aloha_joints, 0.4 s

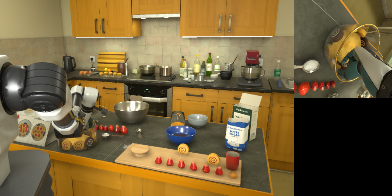R joints 48 1 57 18 -86 -140, 670 -217 61, 72 -15 -68, -43 68 -59, 7, tips 15 31 124, 16 63 125, 6 43 72, -10 40 64, -21 40 58. Torso joints 446. Base. Camera -625 -340 557, 96 -14 -25, -15 -99 -1
[0.846, 0.011, 0.993, 0.306, -1.508, -2.448, 0.08, 0.015, 0.031, 0.124, 0.016, 0.063, 0.125, 0.006, 0.043, 0.072, -0.010, 0.040, 0.064, -0.021, 0.040, 0.058, 0.446, 0.000, 0.000, 0.000]

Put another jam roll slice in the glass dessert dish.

[0.860, 0.017, 0.998, 0.311, -1.527, -2.446, 0.01, 0.016, 0.043, 0.121, 0.017, 0.052, 0.122, 0.006, 0.043, 0.071, -0.010, 0.040, 0.063, -0.021, 0.039, 0.057, 0.446, 0.000, 0.000, 0.000]
